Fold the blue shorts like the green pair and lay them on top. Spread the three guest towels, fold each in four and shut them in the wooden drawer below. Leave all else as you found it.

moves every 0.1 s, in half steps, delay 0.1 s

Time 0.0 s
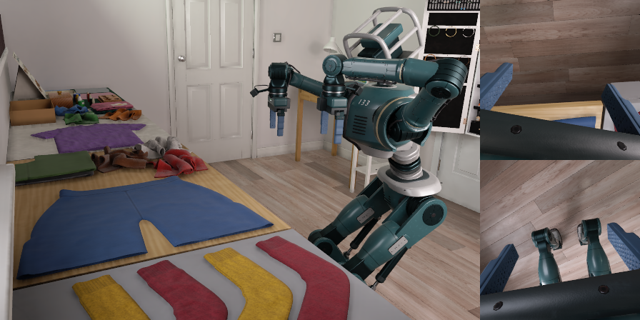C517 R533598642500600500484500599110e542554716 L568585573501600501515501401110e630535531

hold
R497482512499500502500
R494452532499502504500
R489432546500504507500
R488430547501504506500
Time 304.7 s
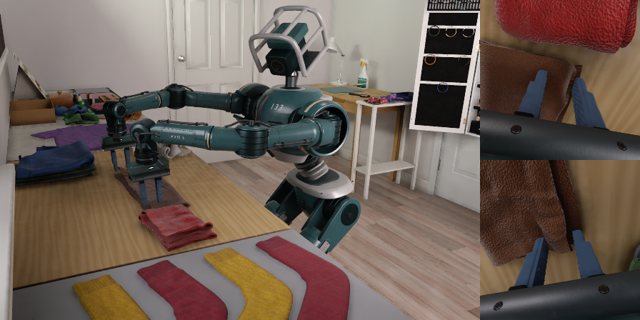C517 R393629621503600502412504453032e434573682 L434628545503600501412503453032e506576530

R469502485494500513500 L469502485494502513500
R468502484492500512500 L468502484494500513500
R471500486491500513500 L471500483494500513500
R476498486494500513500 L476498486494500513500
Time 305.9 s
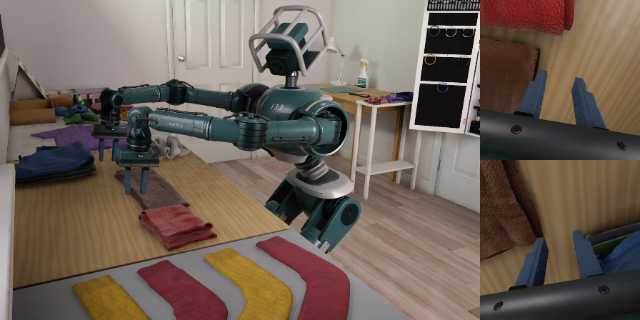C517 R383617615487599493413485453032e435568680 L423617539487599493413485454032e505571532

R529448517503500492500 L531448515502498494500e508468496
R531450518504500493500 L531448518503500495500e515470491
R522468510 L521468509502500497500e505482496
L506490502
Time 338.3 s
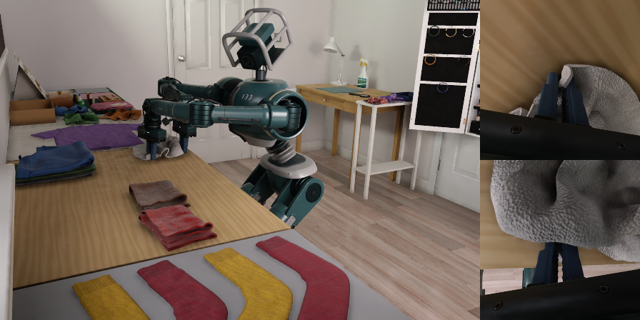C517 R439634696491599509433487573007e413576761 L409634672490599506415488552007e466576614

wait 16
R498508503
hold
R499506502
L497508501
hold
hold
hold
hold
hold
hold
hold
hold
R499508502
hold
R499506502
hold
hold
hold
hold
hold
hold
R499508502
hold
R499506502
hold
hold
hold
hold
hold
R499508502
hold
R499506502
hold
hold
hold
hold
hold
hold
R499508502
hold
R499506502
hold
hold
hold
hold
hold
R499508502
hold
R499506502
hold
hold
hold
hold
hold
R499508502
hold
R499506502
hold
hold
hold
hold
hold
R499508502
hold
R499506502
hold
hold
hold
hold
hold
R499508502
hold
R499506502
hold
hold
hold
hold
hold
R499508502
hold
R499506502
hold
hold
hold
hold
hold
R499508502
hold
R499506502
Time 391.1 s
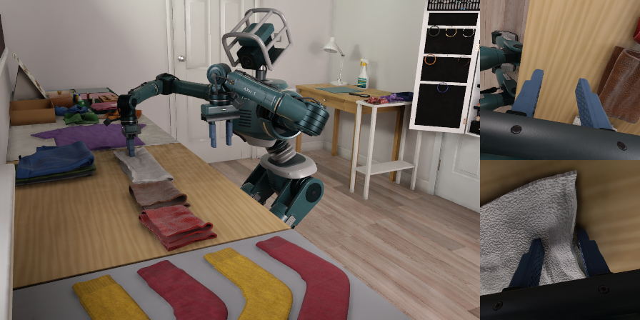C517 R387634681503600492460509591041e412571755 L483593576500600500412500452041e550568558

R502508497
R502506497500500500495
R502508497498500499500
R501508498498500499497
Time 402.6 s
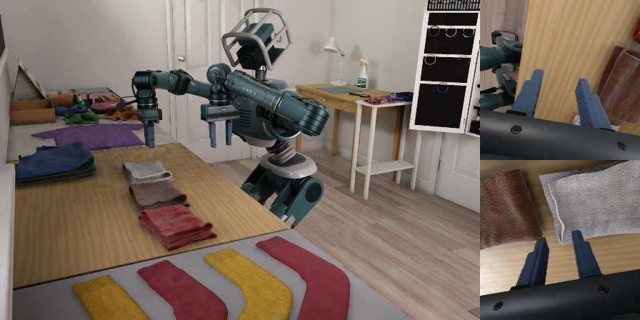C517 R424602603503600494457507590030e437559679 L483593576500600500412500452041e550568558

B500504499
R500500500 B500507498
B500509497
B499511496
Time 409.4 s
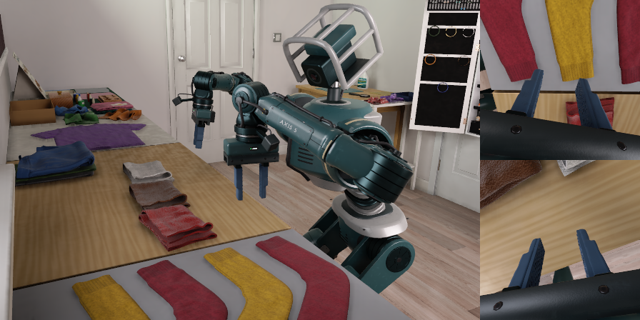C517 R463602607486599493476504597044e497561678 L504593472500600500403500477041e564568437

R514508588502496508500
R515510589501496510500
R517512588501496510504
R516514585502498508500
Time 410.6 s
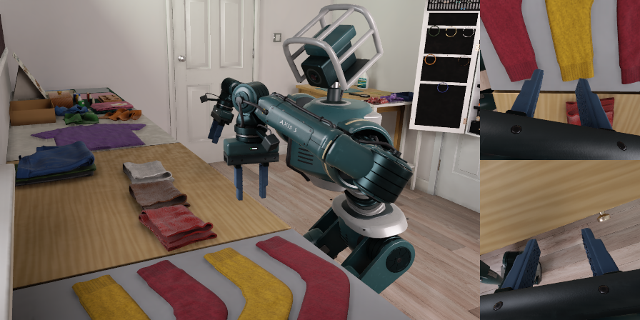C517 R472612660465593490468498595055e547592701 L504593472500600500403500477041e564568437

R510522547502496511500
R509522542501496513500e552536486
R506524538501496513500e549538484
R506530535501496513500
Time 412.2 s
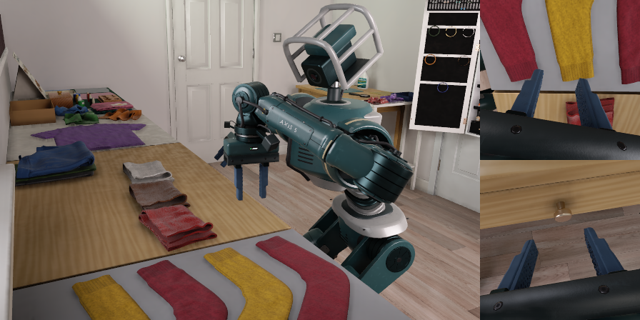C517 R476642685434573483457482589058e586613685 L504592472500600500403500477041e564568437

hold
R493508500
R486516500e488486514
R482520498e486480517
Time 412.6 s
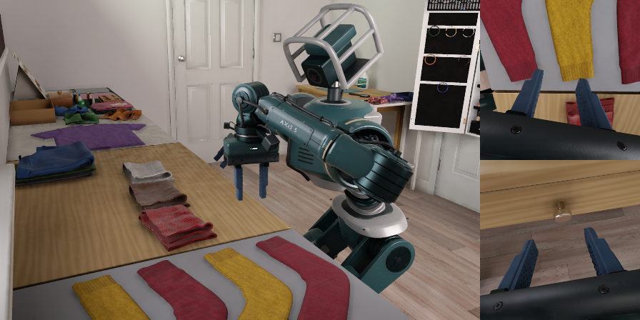C517 R475643685434573483457482589058e586613685 L504593472500600500403500477041e564568437

R482518498e485482516
R482518498e485482516
R483520496e484486513
R484520499e484488513
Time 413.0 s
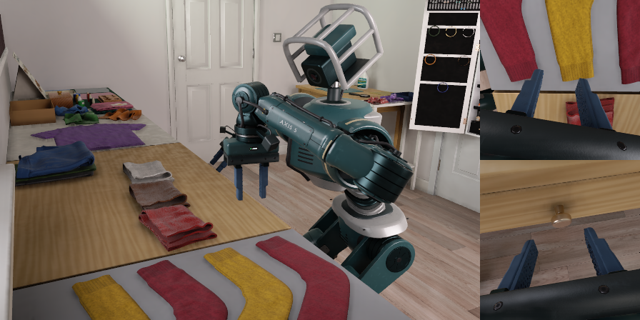C517 R471648684434573483457483589058e583609689 L504593472500600500403500477041e564568437

R484518499e481486514
R491510499
hold
R500500500
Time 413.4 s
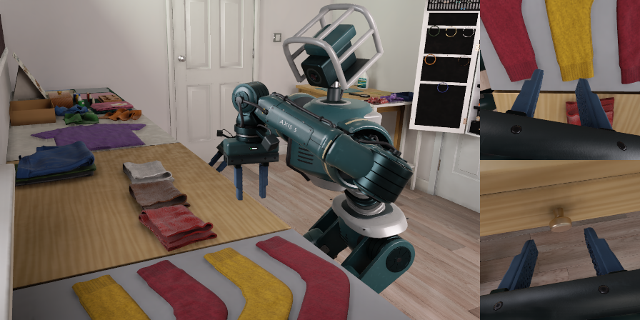C517 R468651684434573483457483589058e580606691 L504593472500600500403500477041e564568437

hold
hold
R496502499
R491506499
R491506499
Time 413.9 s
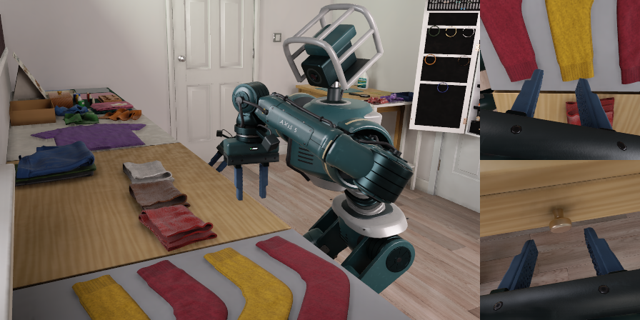C517 R467651684434573483458482589058e580606692 L504593472500600500403500477041e564568437

R492506497
R491506496
R489506498
R491506499
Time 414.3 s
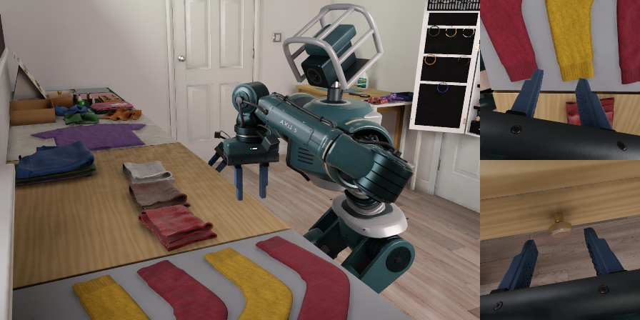C517 R465652683434573483457482589058e578606692 L504593472500600500403500477041e564568437

R491506499
R491506499
R491506499499500497497
R492506497
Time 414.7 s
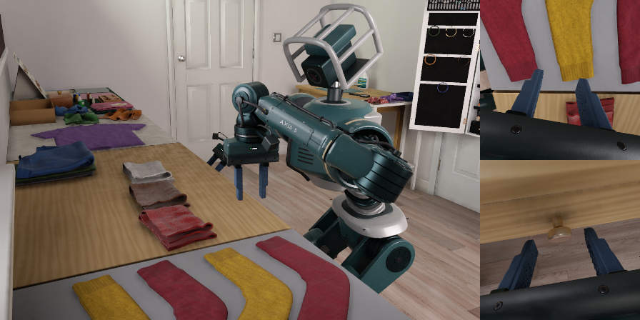C517 R463654683434573483457483589058e575606693 L504593472500600500403500477041e564568437

R491506496
R489506498
R491506499
R492508497
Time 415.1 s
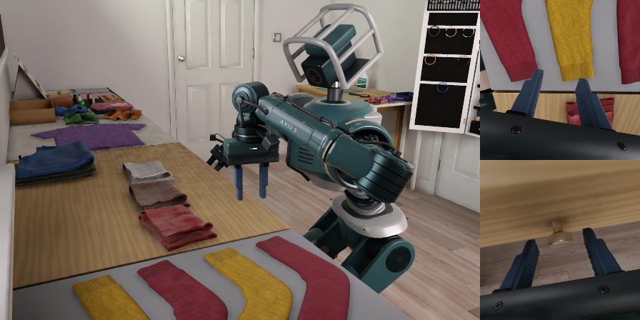C517 R461655683435574483457483589055e573606694 L504593472500600500403500477041e564568437

R492508497
R491508499
R491508499e493508500
R494508498
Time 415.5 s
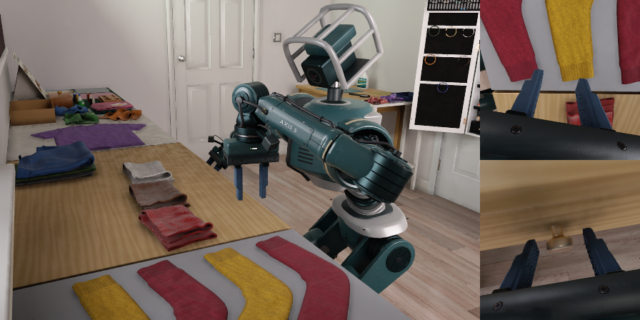C517 R459657682435574483457483589055e571606695 L504593472500600500403500477041e564568437

R494508498500502500497
R492508497
R492506497
R494506498
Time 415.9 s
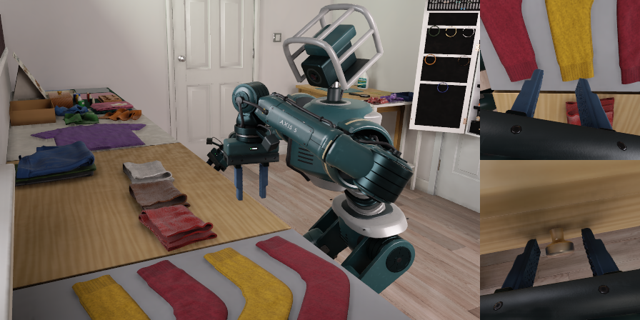C517 R458659682435574483458483589052e569607695 L504593472500600500403500477041e564568437

R494508498
R496508499
R496506499
R496506499500500500497
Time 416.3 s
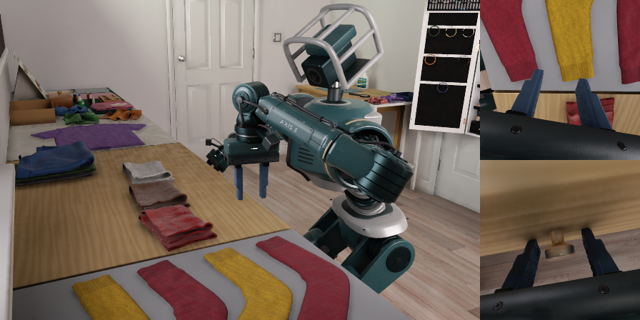C517 R457660682435574483458483589052e568607696 L504593472500600500403500478041e564568437

R500500500
hold
hold
hold
hold
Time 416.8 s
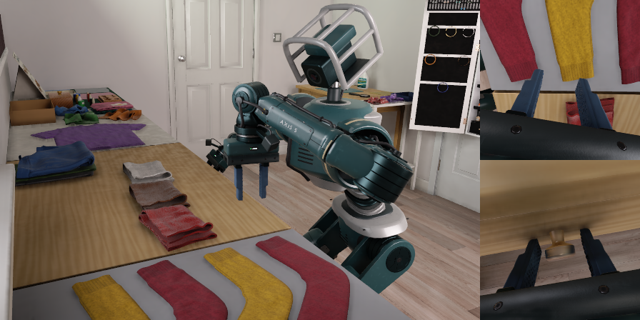C517 R457660682435574483458483589049e568606696 L504593472500600500403500477041e564568437

hold
R498500499501500503460
R500498500499500504460
R500500500501500503460
R499500502500500500460
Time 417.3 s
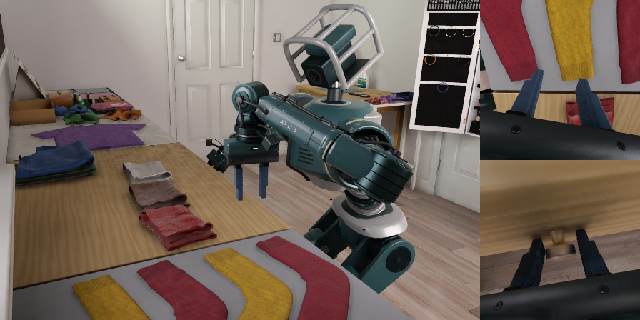C517 R457660682433573483458482589035e568607695 L504593472500600500403500477041e564568437

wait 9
R501500503
R502500504
R507500504
R508502506
R512502508501500498500
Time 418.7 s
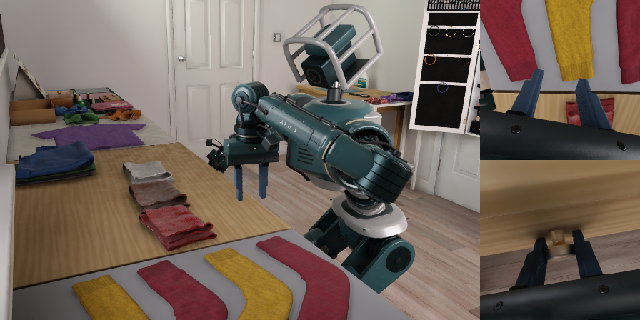C517 R457660681433573483458482589031e569607695 L504593472500600500403500477041e564568437

R515502510
R518502512
R523502513
R528502516
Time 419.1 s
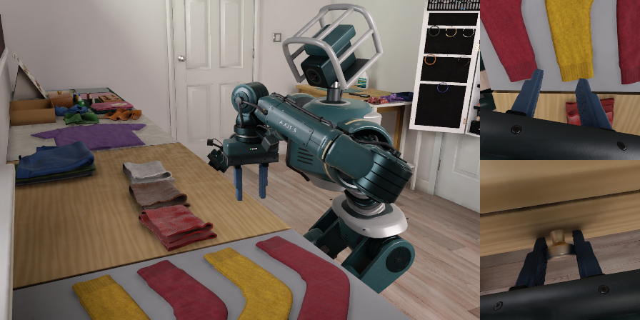C517 R458660682433572483458483589031e570607695 L504593472500600500403500477041e564568437

R528502516
R528502516
R528500516501500498500
R529500517
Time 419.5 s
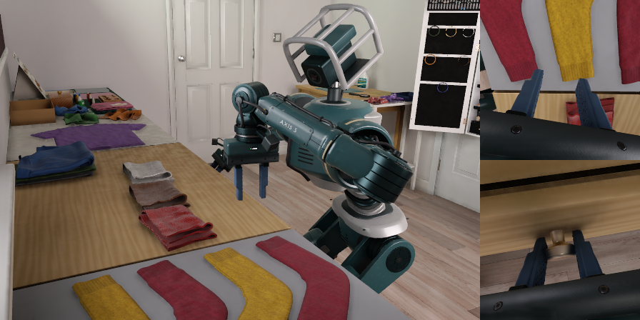C517 R463660684434573483458483589031e574606694 L504593472500600500403500478041e564568437

R531500518
R533500519
R533500519
R533500519
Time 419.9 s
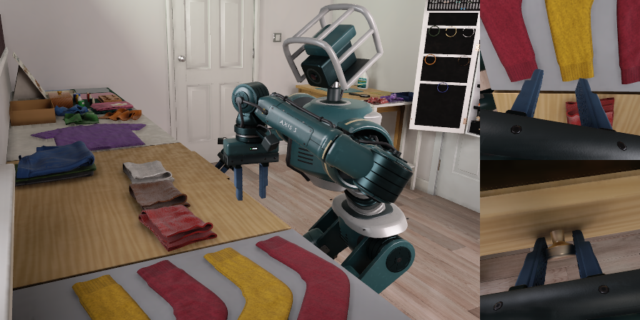C517 R469660687434573482457483589031e580605692 L504593472500600500403500477041e564568437

R536500519
R537500520
R539500521
R539500521
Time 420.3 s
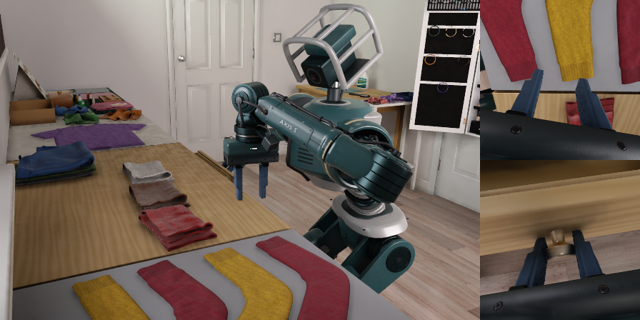C517 R476660691434573482457483589031e586604689 L504593472500600500403500477041e564568437

R539500521
R537500520
R537500520
R537500520
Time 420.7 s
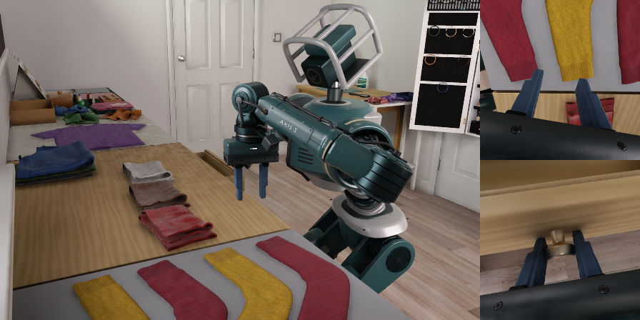C517 R484660694434573482457483589031e592604685 L504593472500600500403500477041e564568437

R536498519
R534498518
R532498516
R532498516
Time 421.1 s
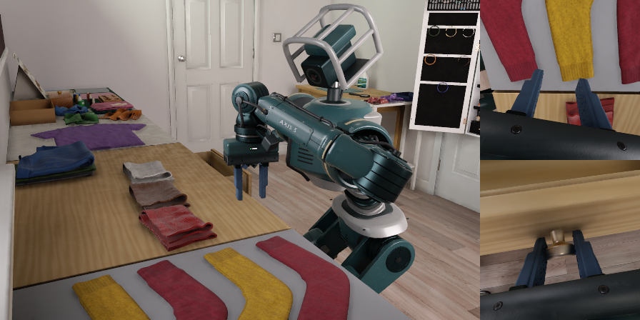C517 R491660698434573482457483589031e597604682 L504593472500600500403500477041e564568437

R531498515
R527498513
R524498511
R522498510
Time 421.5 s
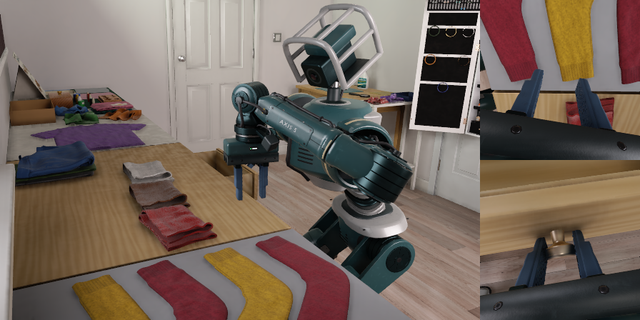C517 R497660701434573482457483589031e599596682 L504593472500600500403500477041e564568437

R521496509
R518496509
R516496508
R514496507
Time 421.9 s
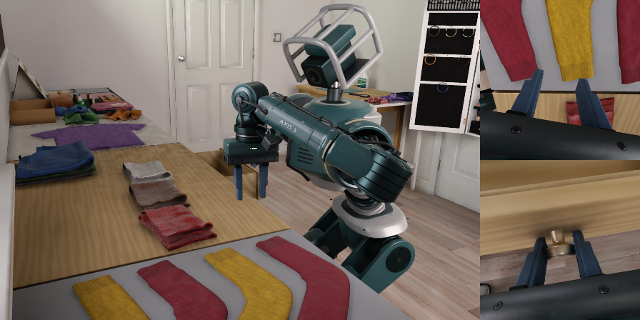C517 R500660702434573482457483589031e600591682 L504593472500600500403500477041e564568437

hold
hold
hold
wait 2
R506496502
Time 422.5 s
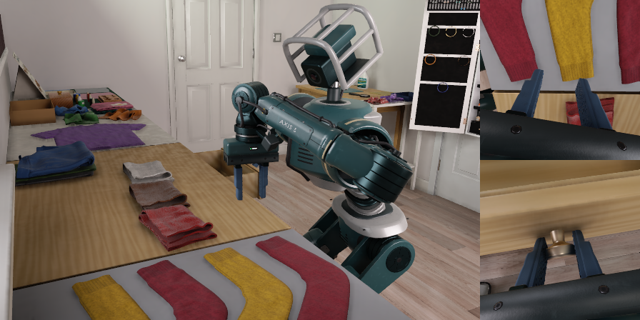C517 R502660703434573482457483589031e600589683 L504593472500600500403500477041e564568437

R509496504
R513496506
R514496507
R514496507
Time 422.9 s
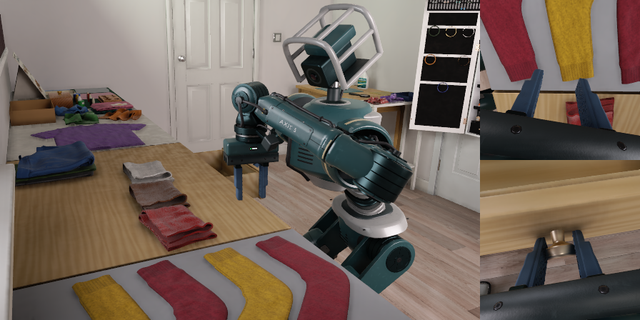C517 R503660704434573482457483589031e601588683 L504593472500600500403500477041e564568437

R513496506
R513496506
R514496507
R514496507
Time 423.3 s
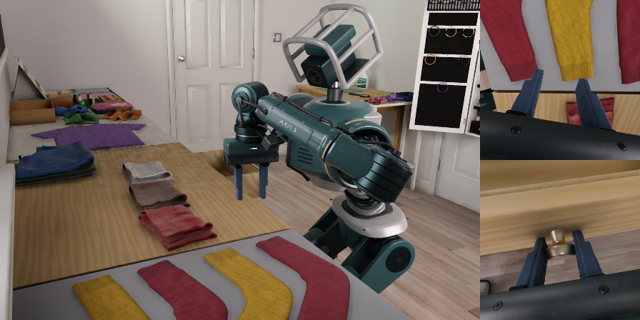C517 R505660705434573482457483589031e601585683 L504593472500600500403500477041e564568437

R514496507
R514496507
R514496507
R514496507
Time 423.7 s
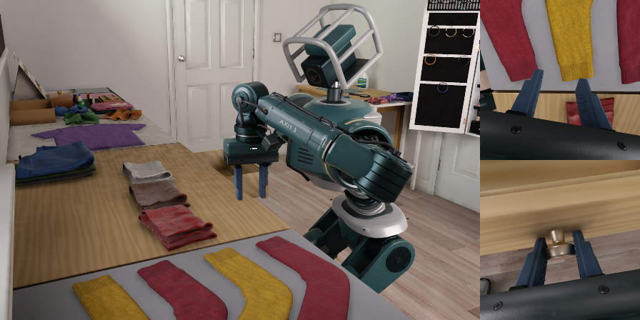C517 R507660706434573483457483589031e601583683 L504593472500600500403500477041e564568437

R514496507
R513494506
R513494506
R514494504
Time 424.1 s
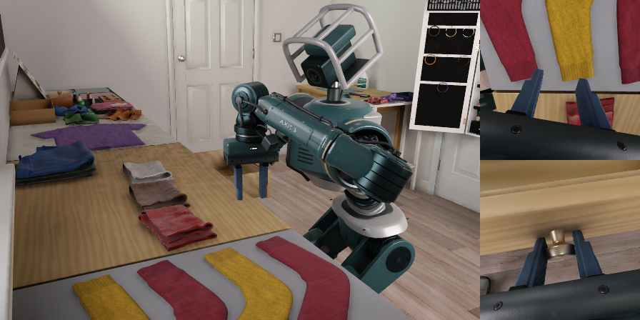C517 R510660707434573483457483589031e601580683 L504593473500600500403500477041e564568437

R516494505
R516494505
R516494505
R516494505
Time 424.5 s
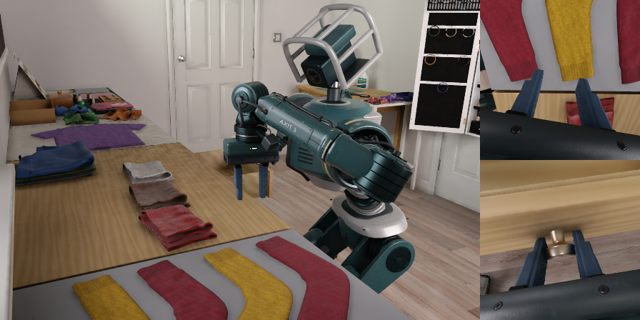C517 R512660708434573483457483589031e601578683 L504593473500600500403500477041e564568437

R514494504
R514494504
R516494505
R516494505
